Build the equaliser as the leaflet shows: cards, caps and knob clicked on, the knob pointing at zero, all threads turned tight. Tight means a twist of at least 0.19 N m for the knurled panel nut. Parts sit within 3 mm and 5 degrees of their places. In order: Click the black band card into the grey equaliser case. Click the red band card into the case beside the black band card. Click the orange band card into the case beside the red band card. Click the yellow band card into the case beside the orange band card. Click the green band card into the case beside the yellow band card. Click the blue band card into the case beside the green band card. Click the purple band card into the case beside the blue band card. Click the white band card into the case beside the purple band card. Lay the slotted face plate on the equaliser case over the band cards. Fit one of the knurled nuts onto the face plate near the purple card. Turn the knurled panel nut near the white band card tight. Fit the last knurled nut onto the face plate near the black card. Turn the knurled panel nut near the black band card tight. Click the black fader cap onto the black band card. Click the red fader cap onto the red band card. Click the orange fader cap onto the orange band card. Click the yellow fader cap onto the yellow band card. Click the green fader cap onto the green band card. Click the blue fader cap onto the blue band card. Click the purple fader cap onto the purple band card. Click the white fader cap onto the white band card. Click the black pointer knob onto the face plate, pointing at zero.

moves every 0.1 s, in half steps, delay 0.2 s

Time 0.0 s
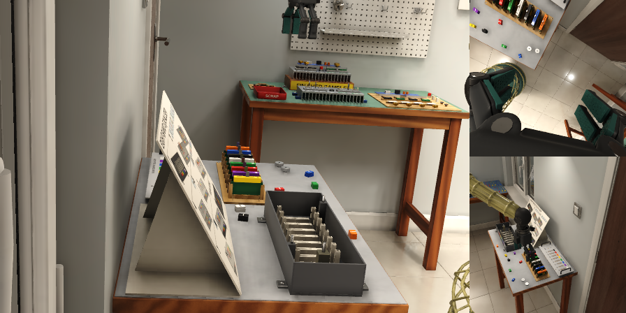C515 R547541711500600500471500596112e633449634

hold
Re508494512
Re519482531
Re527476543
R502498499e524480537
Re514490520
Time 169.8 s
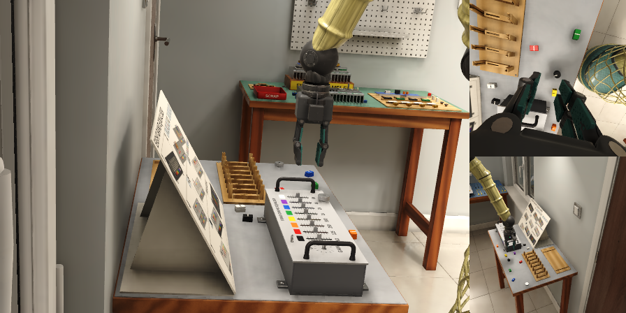C515 R549602620500600499600500500038e597438594

R485522624503496501500
R484522627503496501500
R483522628503496501500
R484524627
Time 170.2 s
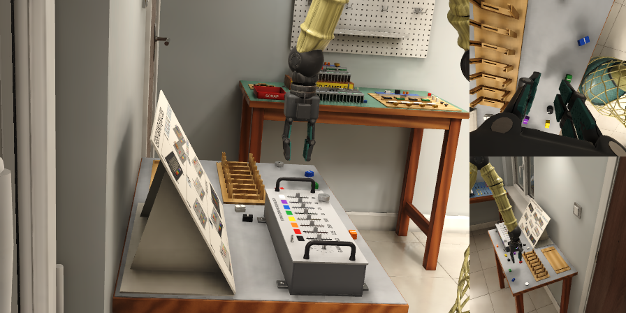C515 R546607648500600499600500503038e582439620

R485522624503496501500
R486520615
R487516590503498501500
R491510560501498502500
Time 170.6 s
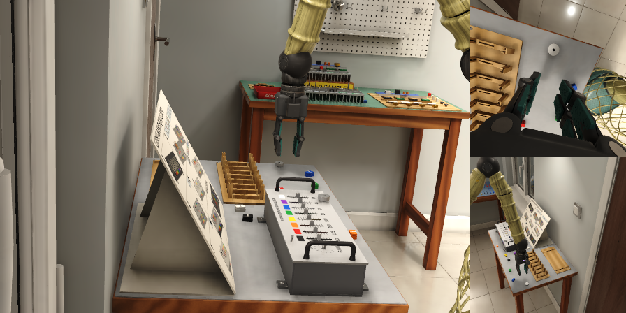C515 R542612675500600499600500506038e572443643

R497504530
hold
R501498502502500499500
hold
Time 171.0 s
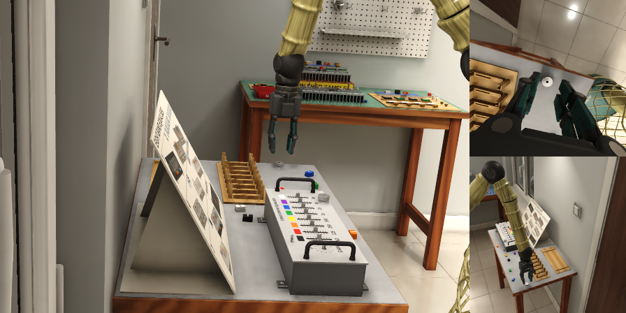C515 R540615690500600499600500508038e569446655

hold
hold
hold
hold
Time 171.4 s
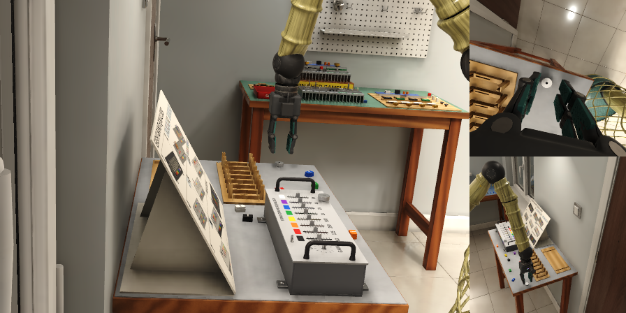C515 R540615690500600500600500508038e569447654

R501498497
hold
R499498498
hold
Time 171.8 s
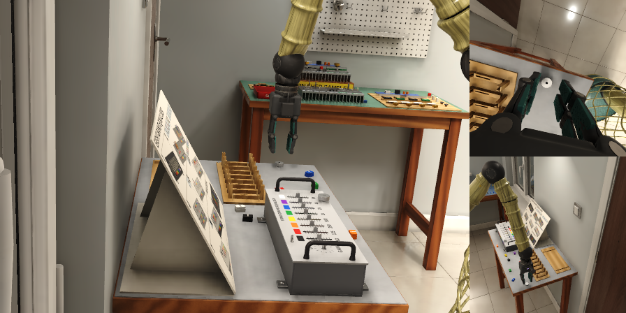C515 R540615690500600500600500508038e569447654

hold
hold
R501522497
R501546497
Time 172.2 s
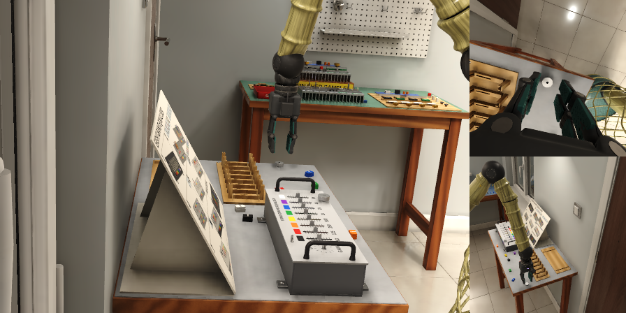C515 R540615690500600500600500508038e569447654

R499552498
R499544498
R502522499
R504504498
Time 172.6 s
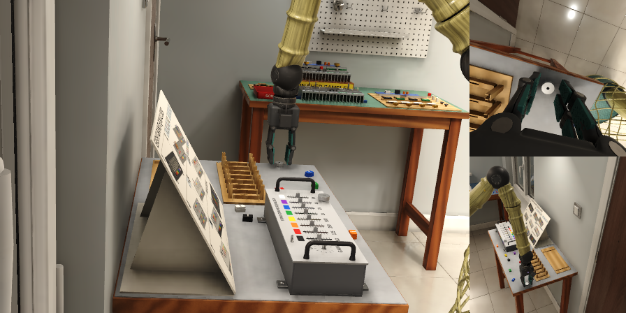C515 R540624689501600500600499508038e565452659

hold
hold
hold
R500500500500500500462
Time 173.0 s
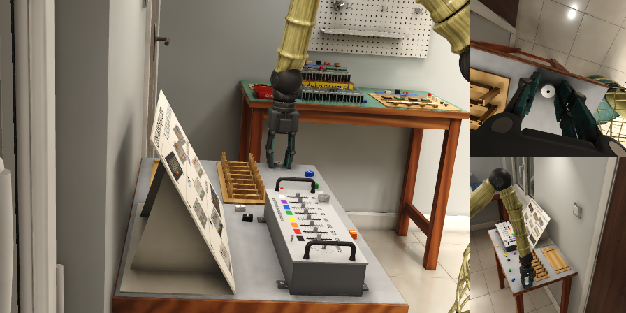C515 R540626689500600500600500508038e563454662

hold
hold
R502498499
hold
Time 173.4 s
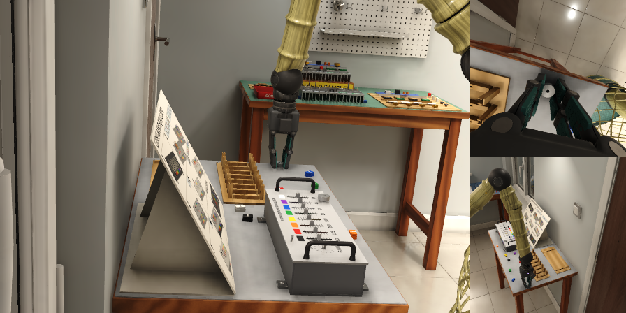C515 R540626689500600500600500508020e563454662

hold
hold
hold
hold
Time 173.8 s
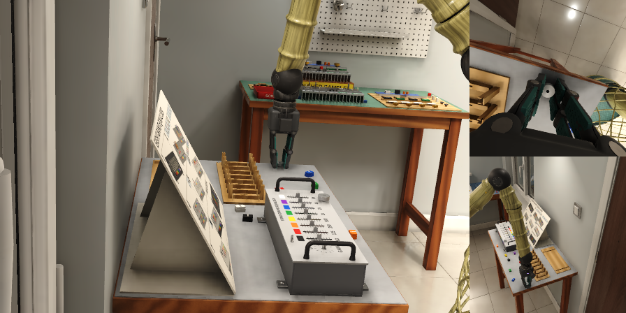C515 R540626689500600500600500508019e563454662

hold
R501492478501484502500
R499484450500464500500
R497474418500442500500
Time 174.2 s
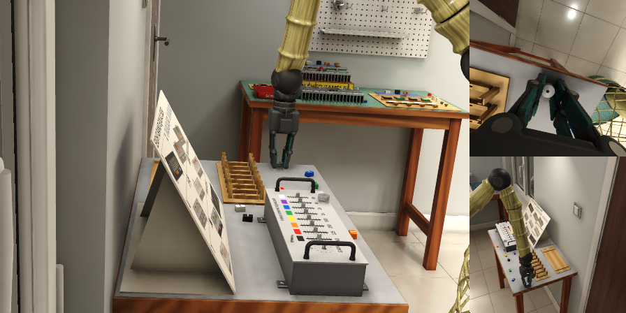C515 R540626689500600500600500509019e563454662

R495466396500426500500
R497462386500418500500
R497462382500414500500
R495464381498414501500
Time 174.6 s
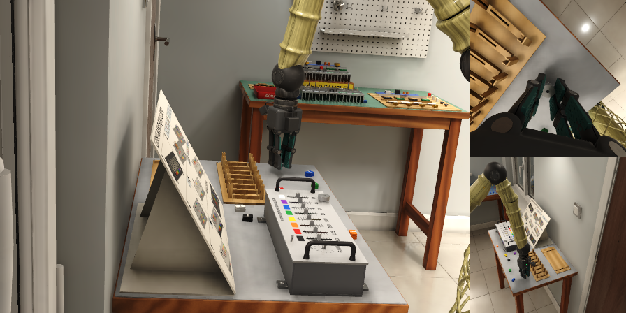C515 R539620670500600501584500554019e567448652

R494466384497414499500
R494464384497414499500
R495462381498414501500
R497462380498414501500
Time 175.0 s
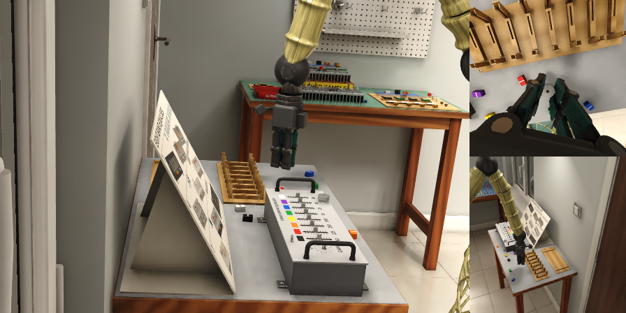C515 R538613644500600501533499594019e574442636

R496464383497416499500
R493464382499414498500
R493464382498414501500
R495464381498414501500
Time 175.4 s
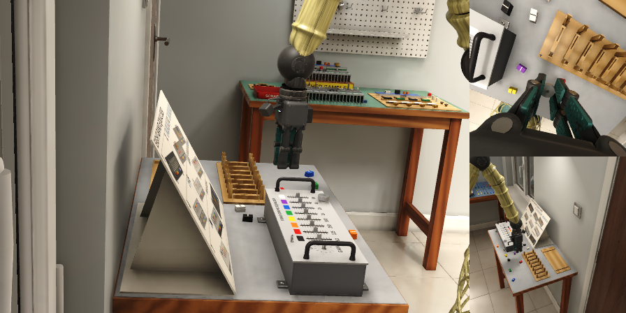C515 R537605617500600501468499595019e582437625

R495464381498414501500
R494464384497416499500
R493464382497414499500
R493464382498414501500e490506498
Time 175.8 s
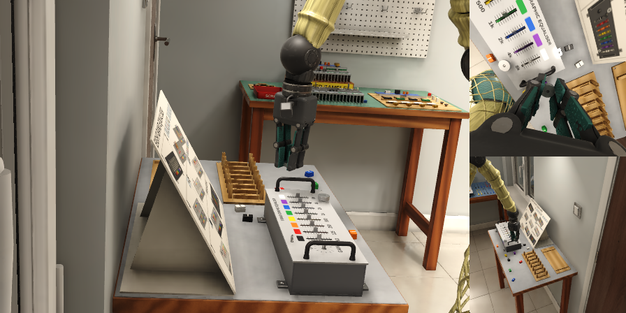C515 R536597591500600501416499555019e587435620

R495464381498416501500e485512496
R494464379498414501500
R494464384500414500500
R494464384499414498500
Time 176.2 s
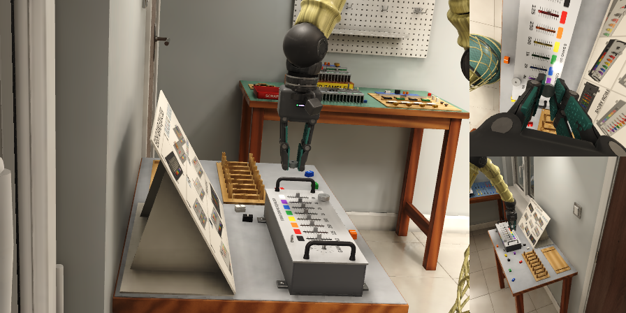C515 R535589565500600501400500492019e586436618

R495466381497414499500
R494472384498416501500
R494480388498418501500
R497510404498432501500
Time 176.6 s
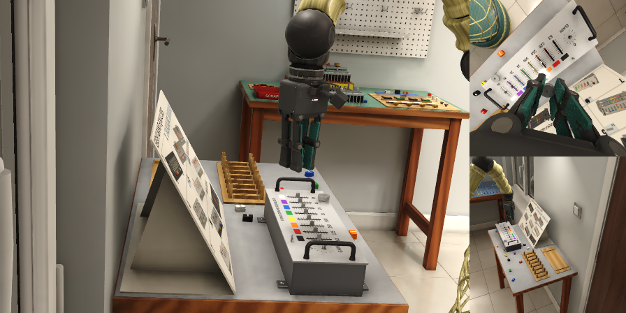C515 R534582539500600501427501432019e577443618

R497544428497448499500
R497578457497468499500
R498598481498486501500
R502586495
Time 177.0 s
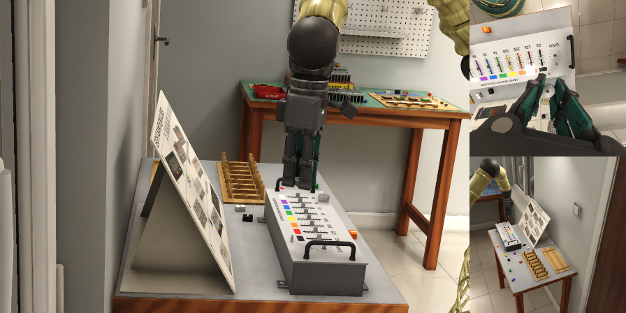C515 R533587520500600501466501406019e568454610

R503560501
R502528504
R502508504
hold
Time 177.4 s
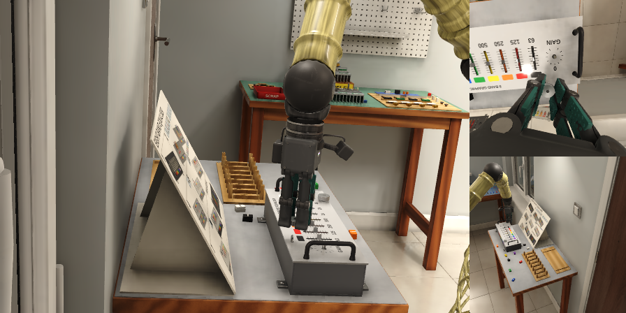C515 R533603519500600501470501405019e564463602

hold
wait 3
R503498501
hold
R501500502
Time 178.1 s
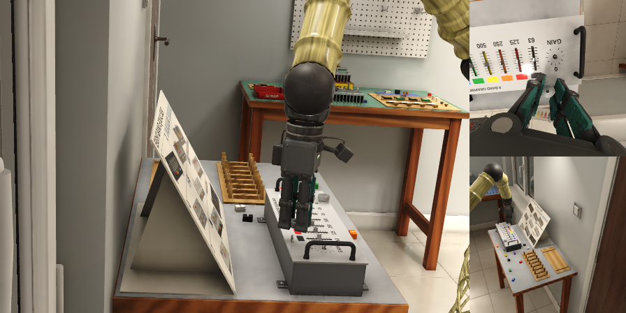C515 R533603519500600500469500405019e564464601

hold
hold
R495502504495500489500
R493508508492500479500
R489514510492500479500
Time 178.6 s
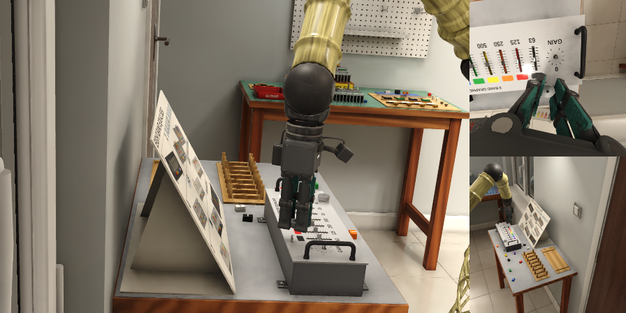C515 R533604519500600500469500405019e564464602

R492516506495500485500
R498514501498500492500
R502510499499500498500
R504506500
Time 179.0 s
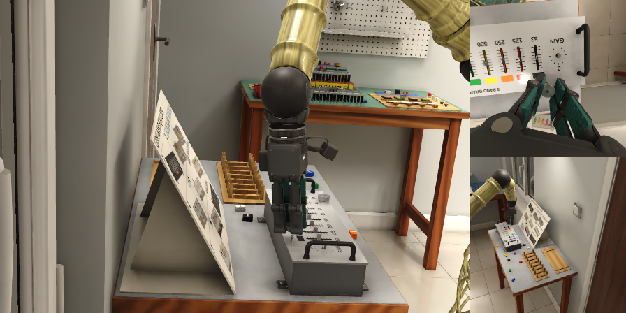C515 R531606521514599496469500405019e554472611

R506504499
R510502498
R512504497503500505500
R508506498506500517500
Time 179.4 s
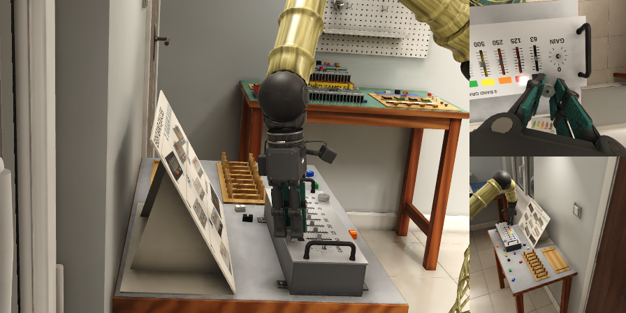C515 R532608520515599495469500405019e553473611

R505504497507500525500
R504500498507500519500
hold
hold
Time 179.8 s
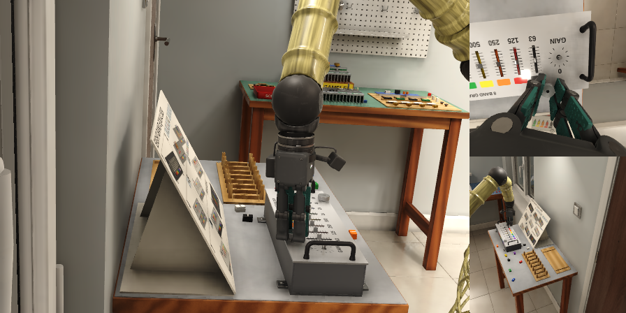C515 R533609520503600498469500405019e560468603

hold
R502504499
R502508499501506502500
R501508502500544500500
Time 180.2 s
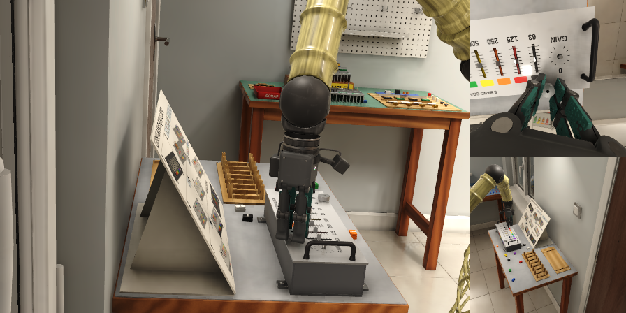C515 R533609520501600500469500405019e562466600

R500504500499586498500
R500504500500604500500
R501504502502606499500
R501504502502608499500
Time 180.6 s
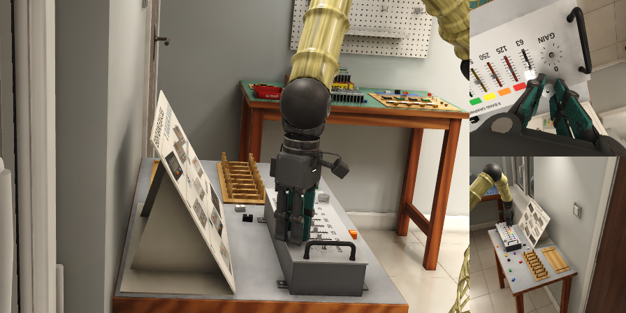C515 R533610520501600499440500420019e566464595

R501504502502608499500
R501504502502608499500
R501504502502608499500
R499504503502608499500
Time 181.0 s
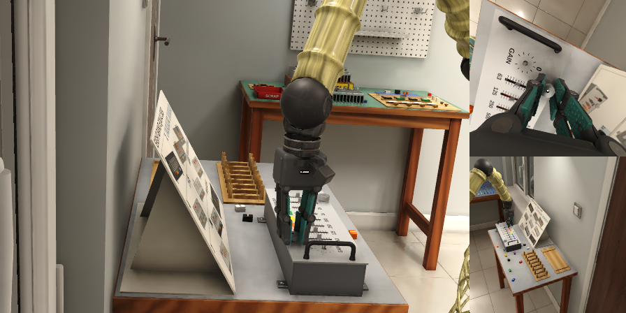C515 R533610520500600499401500488019e577460584

R499504503502608499500
R499504503502610499500
R500504504502608499500
R500504504502606499500
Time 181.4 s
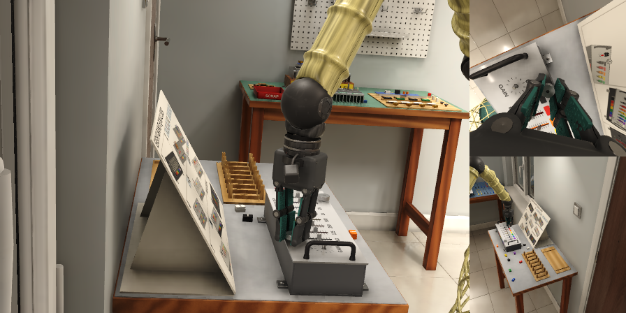C515 R533610520500600499424500564019e589459572

R500506504502608499500
R498506505502608499500
R498506505502608499500
R499506507502608499500
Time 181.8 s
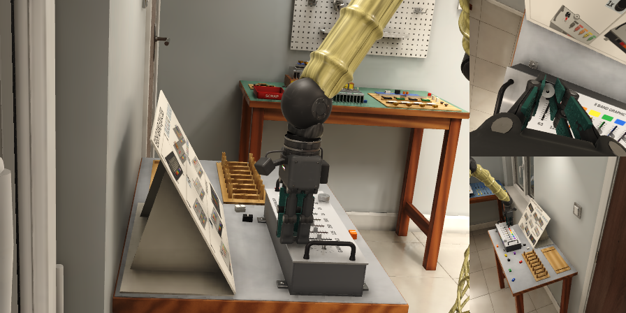C515 R533610520500600499494501600019e600461560

R499506507502608499500
R499506507503608501500
R499506507503608501500
R499506507503608501500
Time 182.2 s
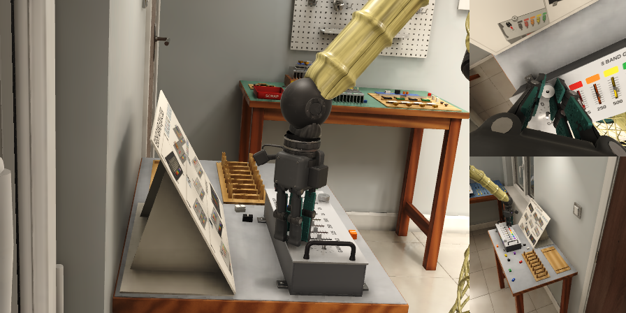C515 R533610519500600499569501573019e611466549

R497506508504608498500
R497506508502608499500
R498504510503608501500e546550456
R498504510503608501500e542552458
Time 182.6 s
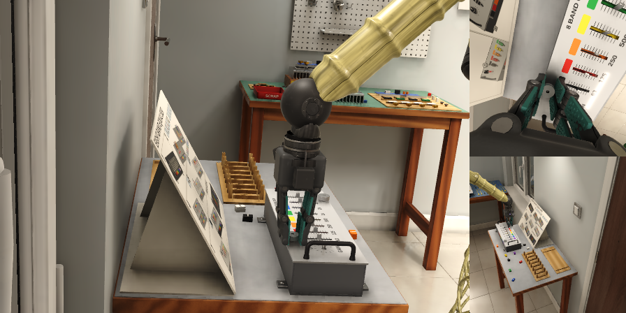C515 R533610519500600499600500500019e621474540

R498504510503604501500e531544468
R498504510504586500500e509518487
R498504510503562501500e497504499
R498504510502534499500
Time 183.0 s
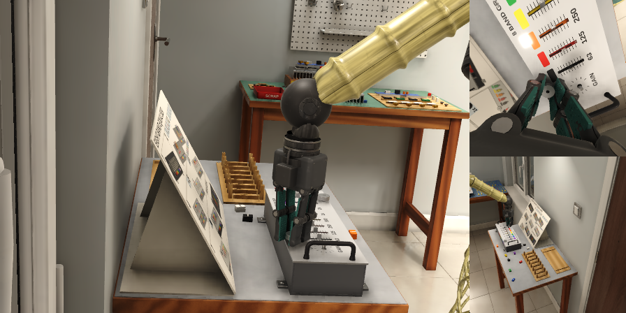C515 R533610519500600498570499428019e630483532

hold
hold
R498502510
R498500510503500501512
